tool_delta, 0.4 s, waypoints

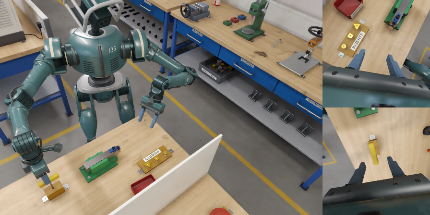R -394 866 452, 0 100 0, 64 0 -77, 60. L -16 896 762, -29 85 -44, -84 -1 54, 60. Base. Camera 1042, 5 72 70, 100 -7 0

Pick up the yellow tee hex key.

R502498510500500500474 L500500500 B500500500
